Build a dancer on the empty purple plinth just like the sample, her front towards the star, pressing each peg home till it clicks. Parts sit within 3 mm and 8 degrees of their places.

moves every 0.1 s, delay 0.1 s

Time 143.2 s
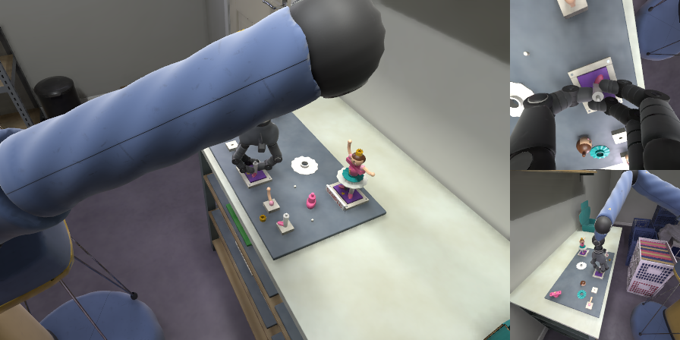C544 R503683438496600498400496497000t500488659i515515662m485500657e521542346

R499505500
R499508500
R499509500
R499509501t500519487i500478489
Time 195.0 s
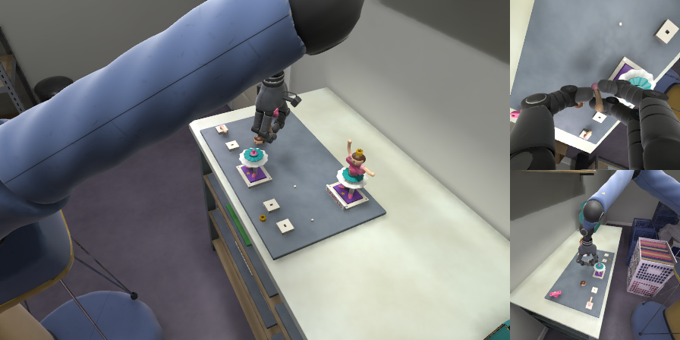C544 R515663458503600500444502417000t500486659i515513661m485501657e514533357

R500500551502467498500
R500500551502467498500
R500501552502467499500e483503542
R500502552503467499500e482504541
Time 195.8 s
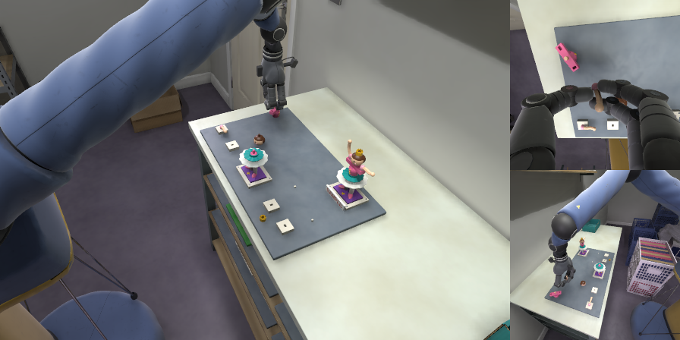C544 R516665502502600506535505406000t500486659i515513661m485501657e500537394

R499519523502494499500
R499515510
R499507502
hold
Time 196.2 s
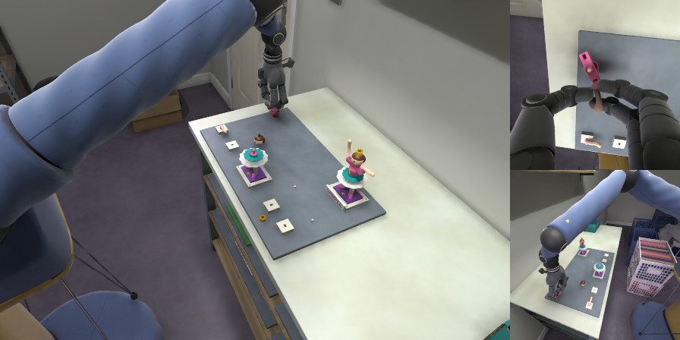C544 R517674513501600508546506411000t500486659i515512661m485501657e498545403

hold
R499499500500500500500
hold
hold
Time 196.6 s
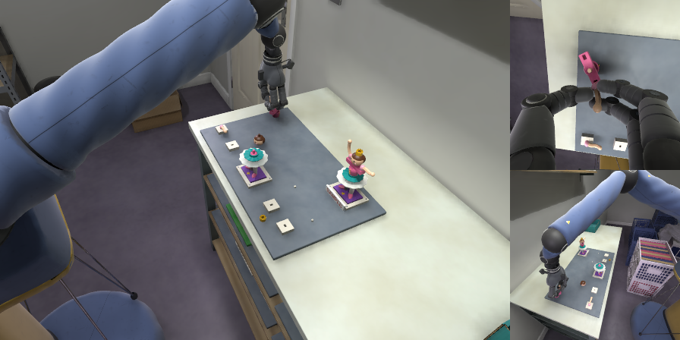C544 R517674513501600508545507411000t500486659i515512660m485501657e498545403

R499501500505501498500
R498503501509502497500
R498504499508501497500
R498504500
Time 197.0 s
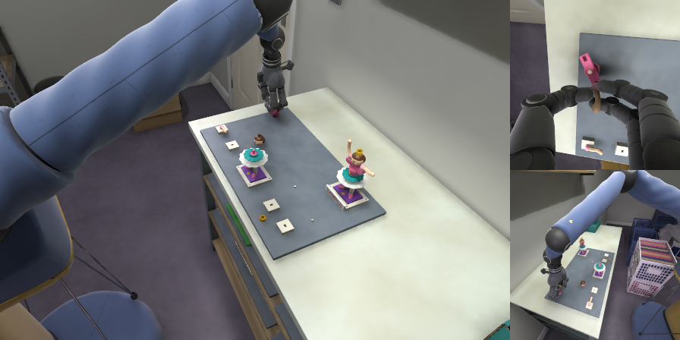C544 R517675513504599514544511411000t500486659i515512660m485501657e501545399

R498503501
R498502501501501500500
R499501500
R499501499500500500500
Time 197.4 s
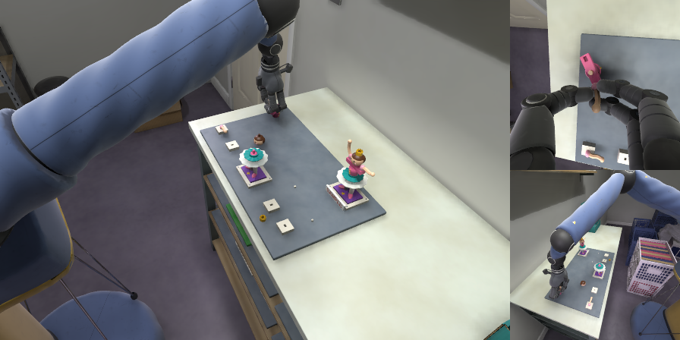C544 R517677514505598518544514411000t500486659i515512660m485501657e503546397

hold
hold
hold
R499501500t500509495i500489495m500498499
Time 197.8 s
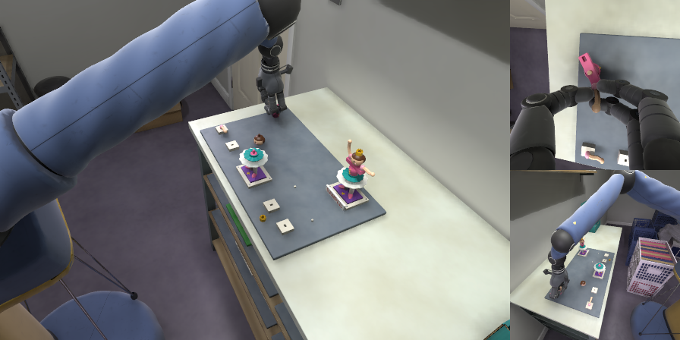C544 R517678513505598518544514411000t500486659i515512660m485501657e503547397

R499503500t500513492i500486493m500495497
R499504501m500494497
R500503502t500514491i500485492
R500503502i500484492
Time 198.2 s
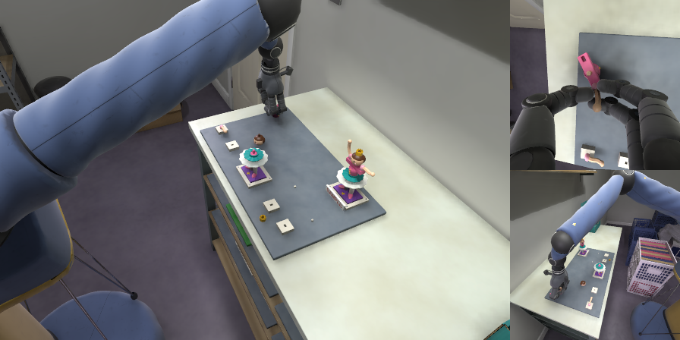C544 R517679514505598518544514411000t500487659i515512661m485499657e503548397

hold
R499504501
R499504502
hold
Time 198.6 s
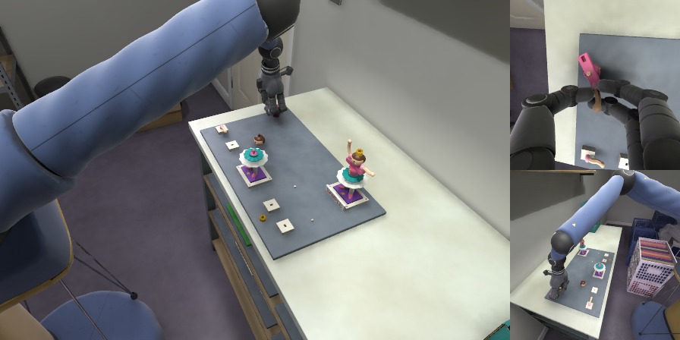C544 R517679514505598518544514411000t500487659i515513661m485499657e503548398

R499504501
hold
hold
hold
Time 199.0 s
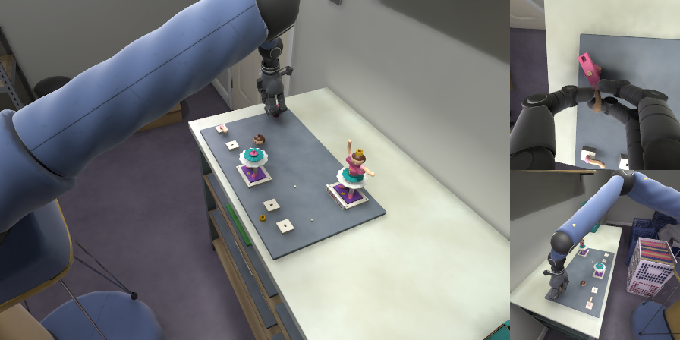C544 R517680514505598518544514411000t500487659i515512661m485499657e503549398

hold
hold
hold
hold
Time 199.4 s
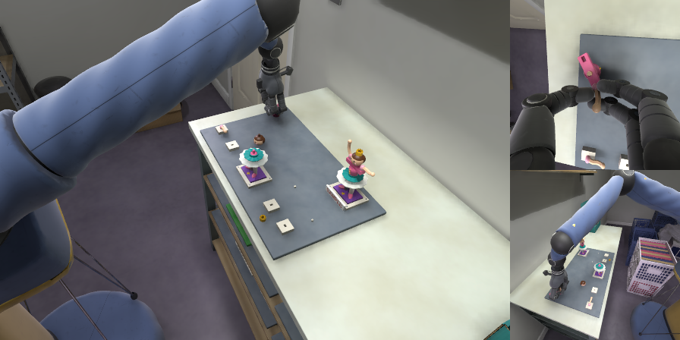C544 R517680514505598518544514411000t500487659i515512660m485499657e503549398

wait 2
R499504501
R500505501
hold
R499505501
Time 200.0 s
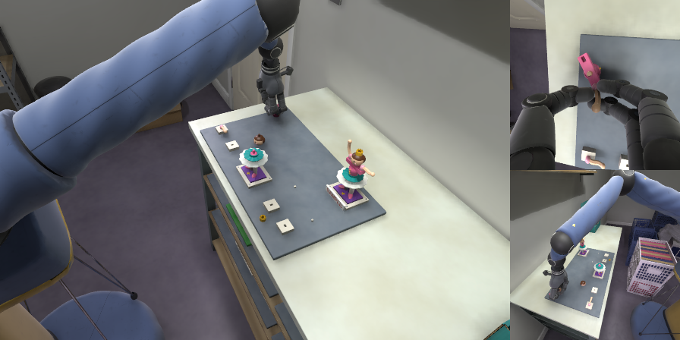C544 R517680514505598518544514411000t500487659i515512660m485499657e503549398

hold
hold
R499505501
R500506502
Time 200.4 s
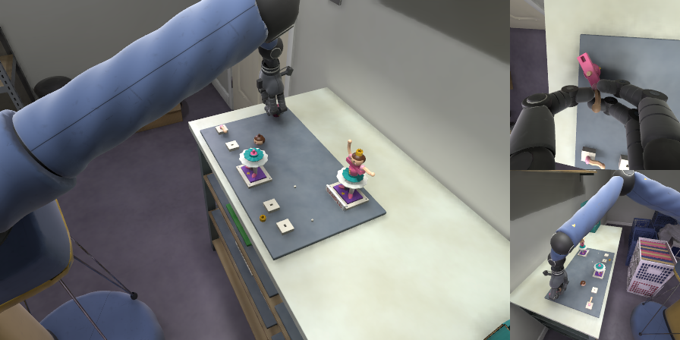C544 R517680514505598518544514411000t500487659i515512660m485499657e503549398

hold
Ri500485493
hold
hold
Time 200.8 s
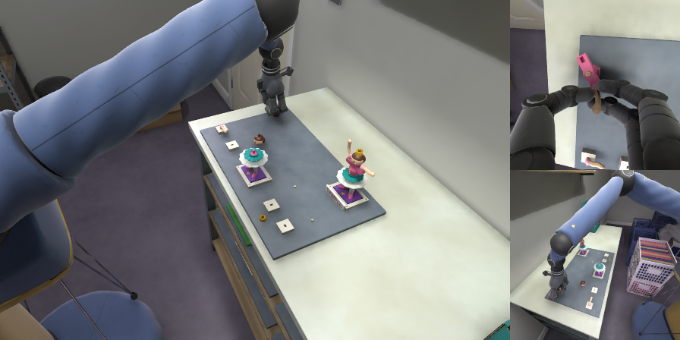C544 R518680515505598518544514411000t500487659i515512660m485499657e503549399

R498502499
R497500499t500511494i500489496m500497498
Rt500504498i500496499m500499499
R498500499t500499500i500501500m500501500
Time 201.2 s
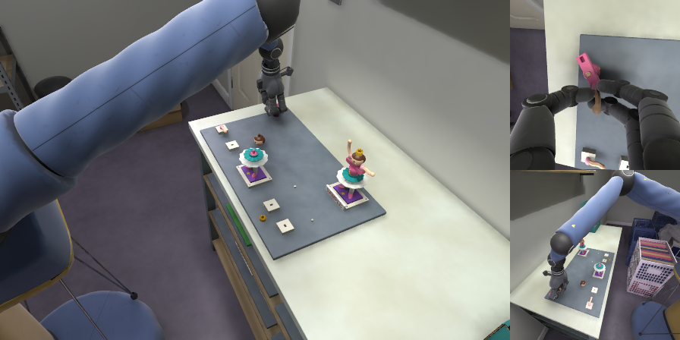C544 R517680515505598518544514411000t500487659i515512660m485499657e503549398

Rt500498500i500502500m500502500
R498500500t500496499i500504500m500503500
Rt500495500i500505500m500505500
Rt500488500i500513500m500519502
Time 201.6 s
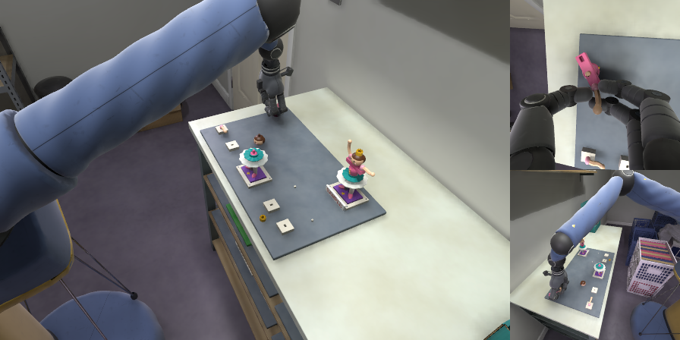C544 R517680514505598518544514411002t500484659i515515660m485501657e503549398

Rt500490500m500520502
Ri500506500m500517502
Rt500499499
Rm500504501
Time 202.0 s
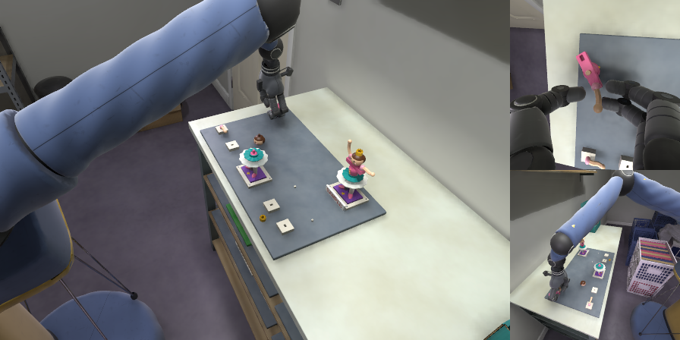C544 R517680514505598518544514411028t500474659i515525660m485522659e503549398

R499499500
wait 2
R498493500t500497500i500503500m500504500
R498486500
R499477500
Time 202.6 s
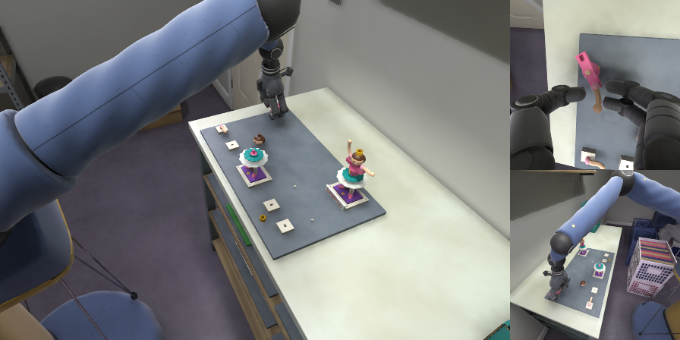C544 R517680514505598518544514411029t500474658i515525660m485525660e503549398

R498472500t500504500i500496500m500496500
R496472499t500505499i500497499m500497499
R491478497499503500500t500504500i500497500m500497500
R482486492498511501500t500503499i500497499m500498499
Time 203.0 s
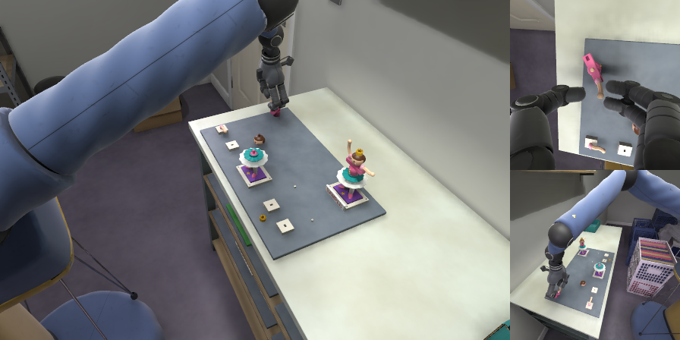C544 R517670514505598518544514411027t500475658i515525660m485525660e502543396

R472495488497520502500t500507497i500493498m500493498
R469502486497528502500t500499500i500499500m500499500
R471504488496532503500t500503499i500496499m500496499e498508509
R473505488496534504500t500496503i500502502m500502502e498509510
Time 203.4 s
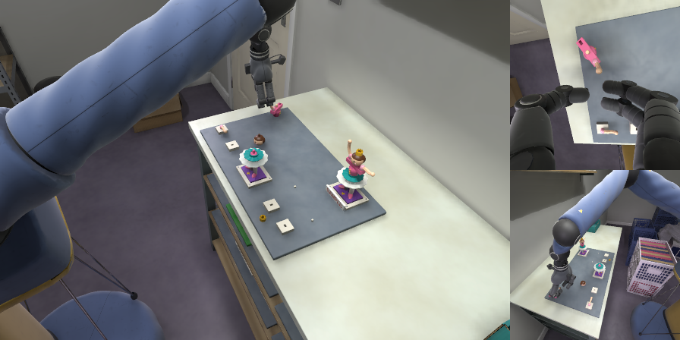C544 R507667509507599514519512403018t500480656i515520658m485520658e502541395

R473505488496534504500e501514509
R473504488497534505500e504516506
R473505487497534505500
R474505487498534505500i500501500
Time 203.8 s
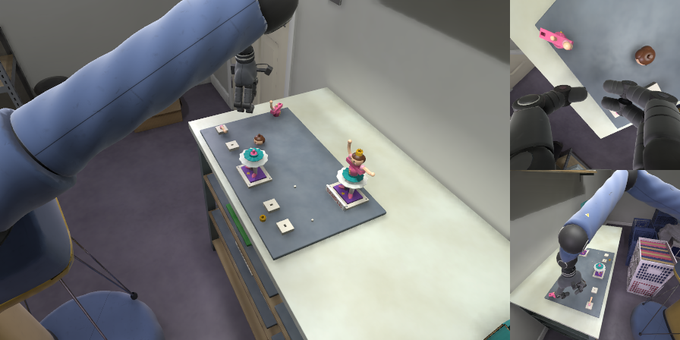C544 R496669504506600506469508405023t500476659i515522660m485522660e503545396

R473505488499534505500
R474506488499534505500
R474507487500534505500
R473511486500533505500e513522491
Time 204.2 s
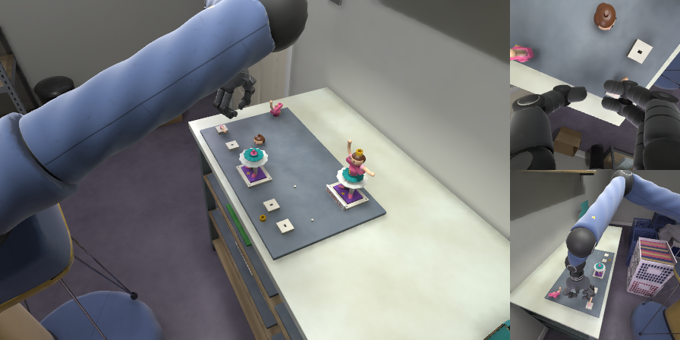C544 R485672499502600503426503432024t500476659i515523660m485522660e507552395

R473514487501529505500e512522492
R480515491501519503500
R488514495500509502500
R494508498
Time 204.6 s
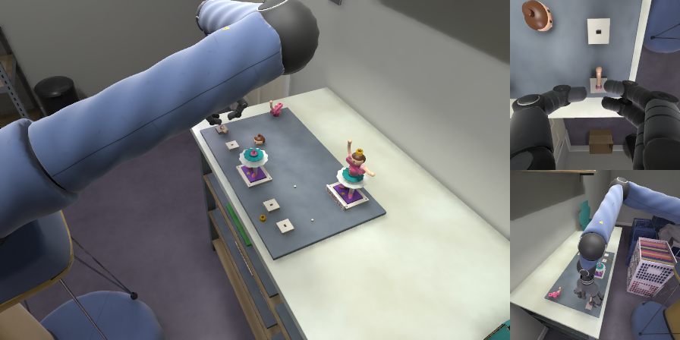C544 R475678493498600505406499467024t500476659i515523660m485522660e512560391

R497502500
R499499500
hold
hold
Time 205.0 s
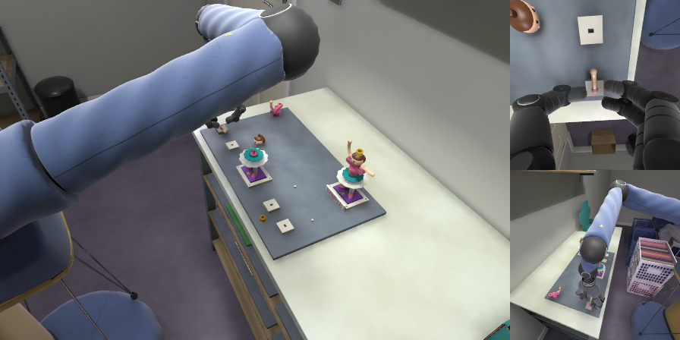C544 R474680493497600504405498469024t500476659i515523660m485522660e512562391

hold
R498503501500500499500
R498506501
R498509500500500499500
R499509500
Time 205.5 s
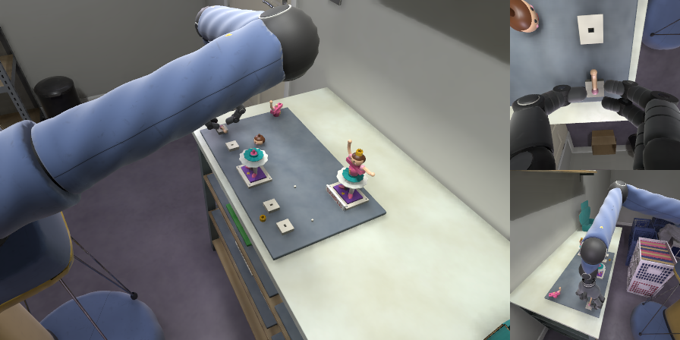C544 R474681493497600504405499469024t500476659i515523660m485522660e512563392

R499508500
R499505500
hold
R498500500
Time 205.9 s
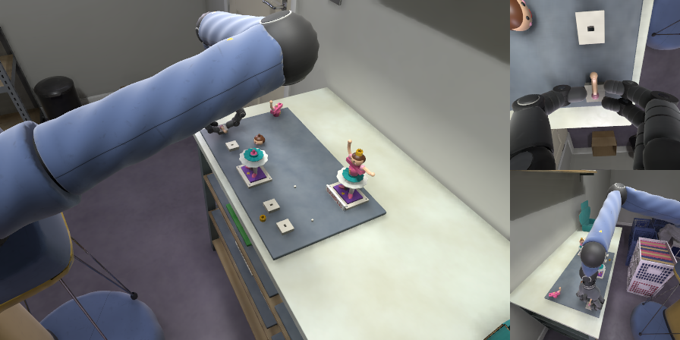C544 R474685493498600504405499469024t500476659i515523660m485522660e512566393

Rt500505500i500496500m500496500
R499500500t500506500i500495500m500495500
Ri500495500m500495500
R499499500t500504500i500495500m500495500
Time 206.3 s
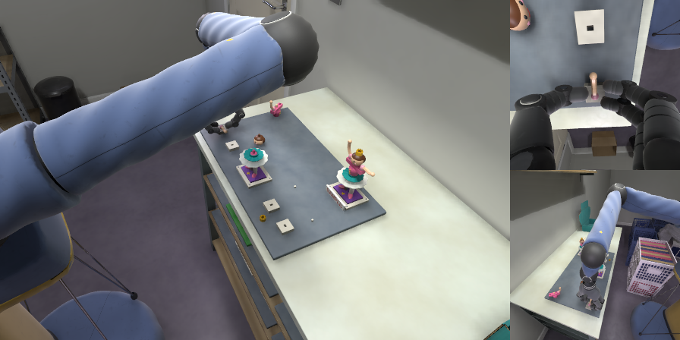C544 R474686493498600505405499469018t500480659i515520660m485519660e512566393

Ri500495500m500495500
Rt500503500i500495500m500495500
Rt500504500i500495500m500495500
Rt500504500i500495500m500499500
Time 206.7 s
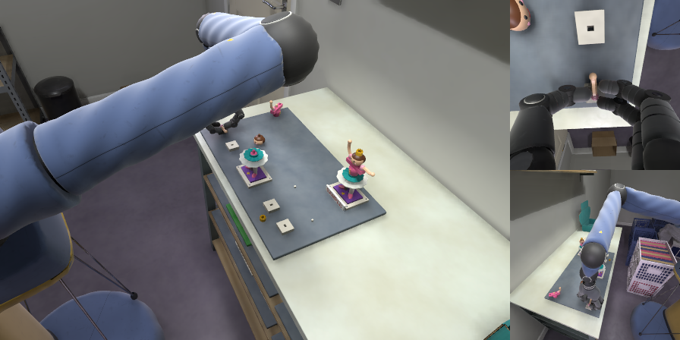C544 R474686493498600505405499469008t500483659i515514660m485514660e512566393

Rt500499499i500495500
Rt500501498i500499499m500497498
Rt500504497i500498498m500495497
Rt500507497i500497498m500493497
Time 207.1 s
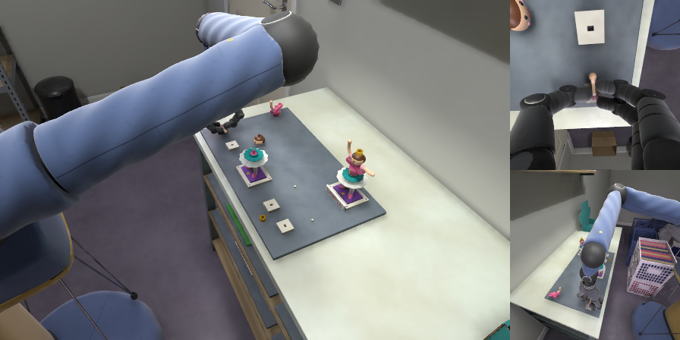C544 R474685493498600504405499469005t500484659i515510661m485513661e512566393

Rt500507497i500496498
Rt500505497i500497498
Rt500504498i500498499m500494497
hold
hold
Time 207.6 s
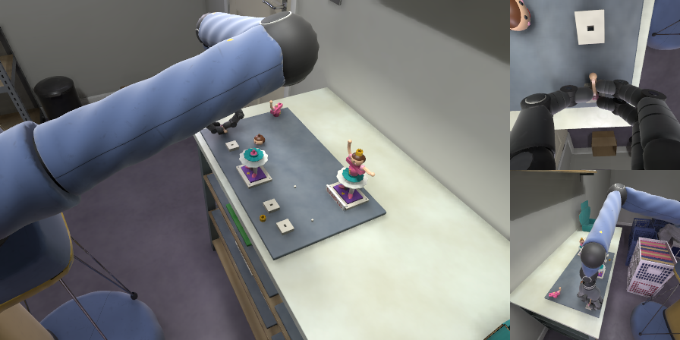C544 R474686493498600505405499469004t500486658i515510660m485514661e512566393

R499494500
R499487501
R503480503500498500500
R508477507500494500500
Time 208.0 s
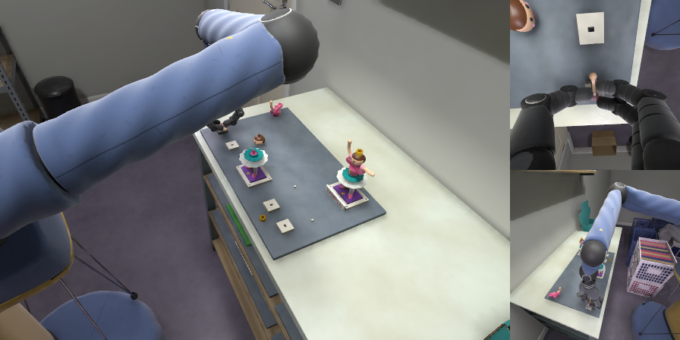C544 R474682493498600504405499469004t500486659i515510660m485514661e512565392

R517477513500485500500
R525479518500476499500e489481508
R528483519500470499500i500498498m500493496e487481511
R526488517500468499500t500505497i500497498e487485513
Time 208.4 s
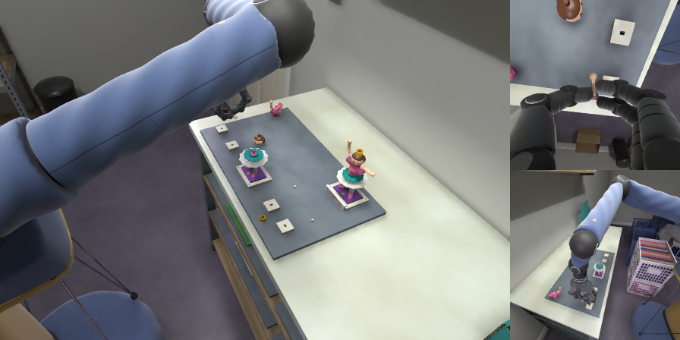C544 R483674499497600504416499445004t500486659i515510660m485514661e510557393

R525490516500467499500m500492496e487487514
R524491517500467498500t500506497e485488516
R525491517501467498500i500496498e484489517
R524491517501466499500m500491495e483490518
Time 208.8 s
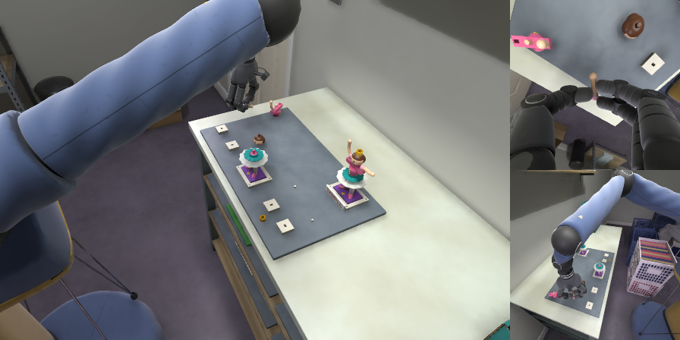C544 R494670506496600501451499413004t500486659i515510659m485514661e504551399

R525490517501466499500
R524492517501467498500
R524493517501467498500
R525493517501467499500
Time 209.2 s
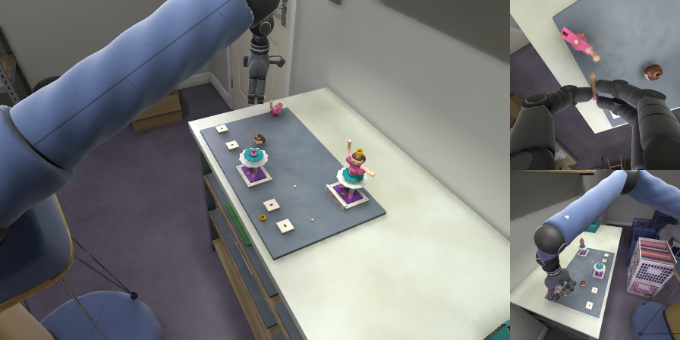C544 R505667513496600500499500400003t500486659i515509659m485513661e496546406

R525494517501467499500
R525497517501467499500e483511525
R526499517501467498500e488523525
R526504517501468498500e491534526
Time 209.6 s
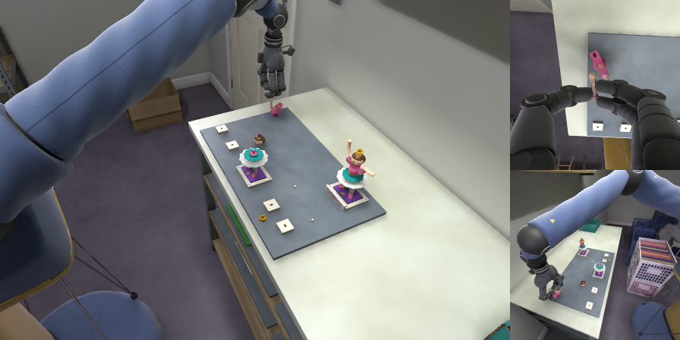C544 R517665520496600499546501411003t500486659i515509659m485513661e488545416

R524513516501472499500e490540528
R520520514501478499500e489539527
R512521509500487499500e490531520
R504516504500494499500e496522510
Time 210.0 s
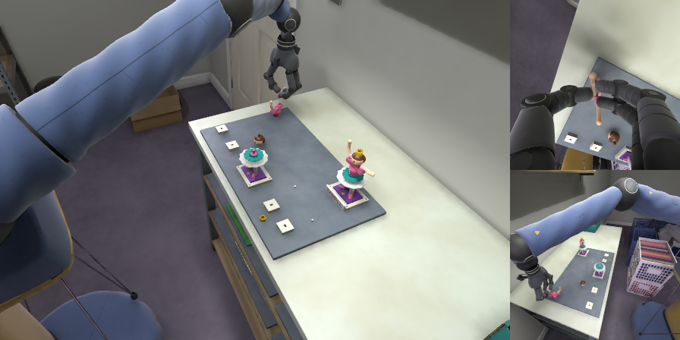C544 R527671527497600499575501434003t500486659i515509659m485513661e484559425

R500508500i500498499e500515504
R499502499t500504498i500499500m500493496e499511504
hold
hold
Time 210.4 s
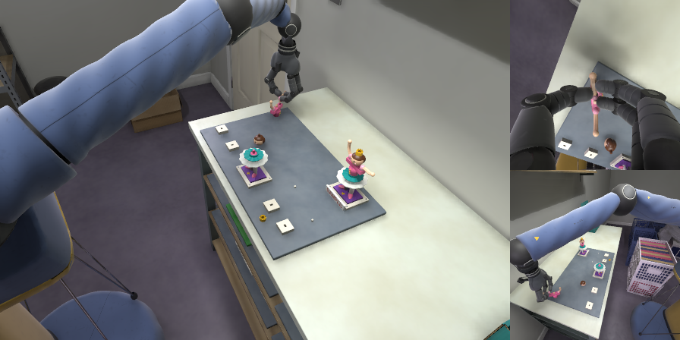C544 R528675527497600499577501437004t500486659i515509660m485513661e484563427

hold
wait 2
R498499498
hold
hold
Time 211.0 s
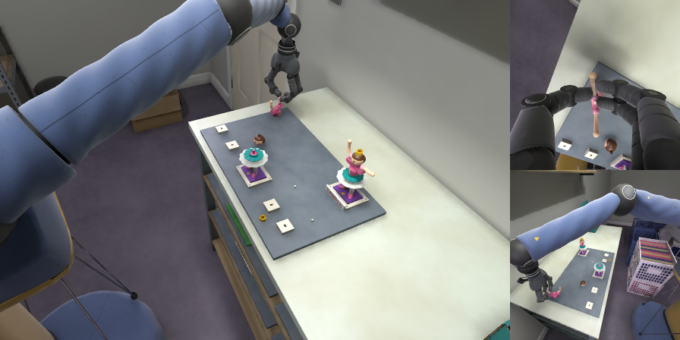C544 R527675527498600499577501437004t500486659i515509660m485513661e484563427

hold
R499501499501500499500
R498503499501501498500
R498503498501501498500
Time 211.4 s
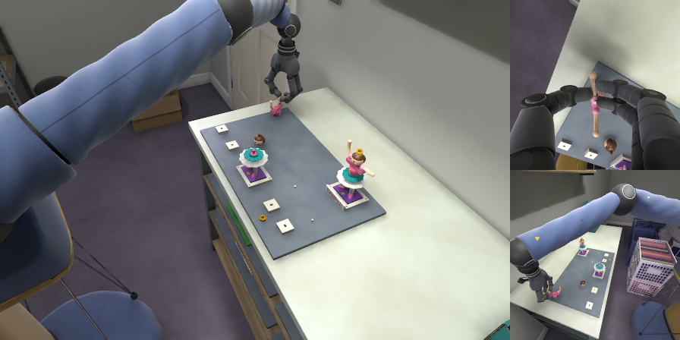C544 R527675527498600499577501437004t500486659i515509660m485513661e485563426

R498503499
R499503500
R498502500
R498503500t500505497i500498499m500492495
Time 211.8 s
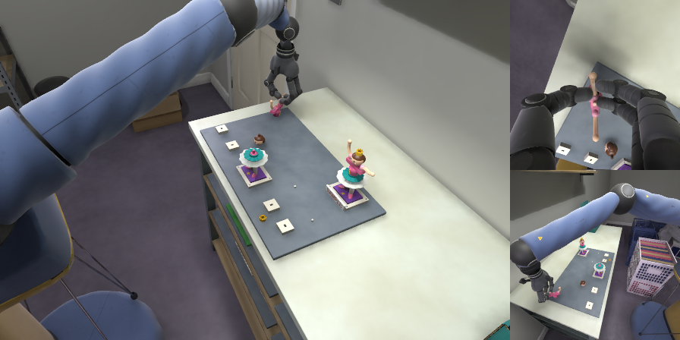C544 R528677527500600500577500436004t500486659i515509660m485513661e486563425

R498504500t500506497m500491495
Ri500497499
Rt500507497
hold
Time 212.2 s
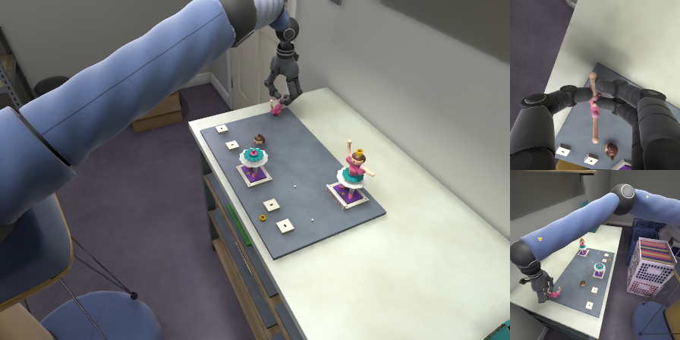C544 R528677527500600500577500436003t500485658i515509659m485513660e486564425

Ri500498499
hold
R498499499
R498497499501500500500
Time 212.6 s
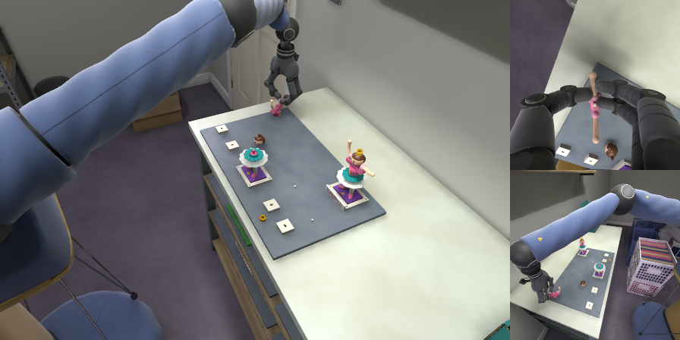C544 R528677527500600500577500436003t500485658i515509659m485513660e486564425

R499497500504500497500
R499496501507501495500t500504498i500499500m500492496
R499496500506501496500t500505498
Rt500504498
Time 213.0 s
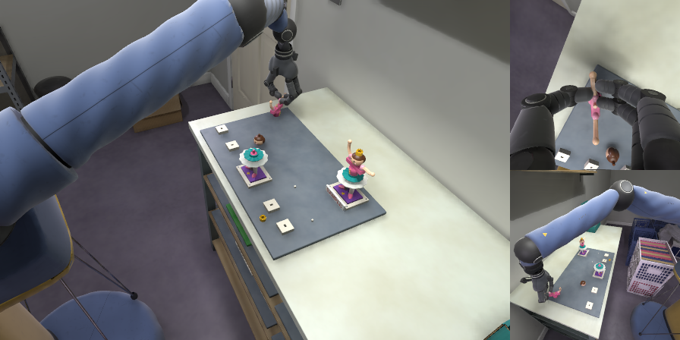C544 R528677527504600506576501435003t500486659i515509660m485513661e491561420

hold
hold
hold
hold
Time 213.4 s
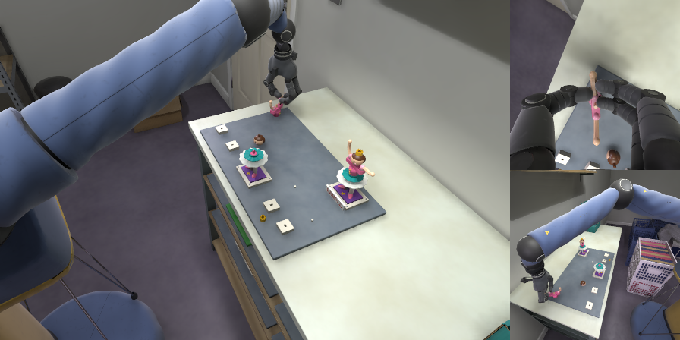C544 R528677528505600507576501435003t500486659i515509660m485513661e492560418

hold
hold
R499499499501500498500
R499499499503501496500
